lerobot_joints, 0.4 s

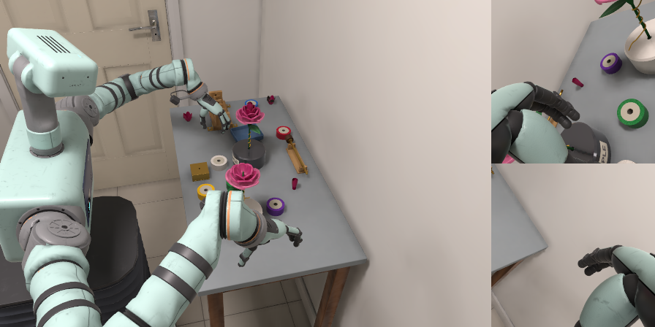R joints 71 97 -37 116 118 -84 54, 479 -311 1108, 0 0 -100, 97 26 0, 81, tips 13 -20 98, 18 98 99, 3 98 100. L joints 38 68 -6 124 106 -102 50, 463 266 998, -2 1 -100, -87 49 2, 50, tips 13 -8 104, 18 -71 106, 4 -71 105. Torso joints 213. Base. Camera 322 -748 1754, 18 73 -67, 97 -23 1
{"right_j1.pos": 71.5, "right_j2.pos": 97.1, "right_j3.pos": -37.3, "right_j4.pos": 116.4, "right_j5.pos": 117.5, "right_j6.pos": -84.1, "right_j7.pos": 53.5, "right_grip.pos": 100, "right_thumb_x.pos": 12.9, "right_thumb_y.pos": -19.8, "right_thumb_z.pos": 98.3, "right_index_x.pos": 17.6, "right_index_y.pos": 98.0, "right_index_z.pos": 99.1, "right_middle_x.pos": 3.4, "right_middle_y.pos": 98.5, "right_middle_z.pos": 100.4, "left_j1.pos": 38.3, "left_j2.pos": 67.9, "left_j3.pos": -6.4, "left_j4.pos": 123.6, "left_j5.pos": 105.5, "left_j6.pos": -101.5, "left_j7.pos": 49.8, "left_grip.pos": 62, "left_thumb_x.pos": 12.7, "left_thumb_y.pos": -8.3, "left_thumb_z.pos": 104.4, "left_index_x.pos": 17.9, "left_index_y.pos": -70.6, "left_index_z.pos": 105.6, "left_middle_x.pos": 3.8, "left_middle_y.pos": -71.0, "left_middle_z.pos": 105.3, "t1.pos": 212.6, "forward.pos": 0.0, "left.pos": 0.0, "turn_left.pos": 0.0}

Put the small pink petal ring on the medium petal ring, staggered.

{"right_j1.pos": 71.6, "right_j2.pos": 97.0, "right_j3.pos": -37.3, "right_j4.pos": 116.3, "right_j5.pos": 117.6, "right_j6.pos": -84.4, "right_j7.pos": 53.6, "right_grip.pos": 100, "right_thumb_x.pos": 13.0, "right_thumb_y.pos": -19.7, "right_thumb_z.pos": 98.5, "right_index_x.pos": 17.6, "right_index_y.pos": 98.5, "right_index_z.pos": 99.2, "right_middle_x.pos": 3.5, "right_middle_y.pos": 98.5, "right_middle_z.pos": 100.4, "left_j1.pos": 17.8, "left_j2.pos": 67.2, "left_j3.pos": 12.1, "left_j4.pos": 117.8, "left_j5.pos": 108.3, "left_j6.pos": -99.0, "left_j7.pos": 29.0, "left_grip.pos": 61, "left_thumb_x.pos": 12.7, "left_thumb_y.pos": -8.4, "left_thumb_z.pos": 104.4, "left_index_x.pos": 18.0, "left_index_y.pos": -70.4, "left_index_z.pos": 105.6, "left_middle_x.pos": 3.8, "left_middle_y.pos": -70.8, "left_middle_z.pos": 105.3, "t1.pos": 212.2, "forward.pos": 0.0, "left.pos": 0.0, "turn_left.pos": 0.0}
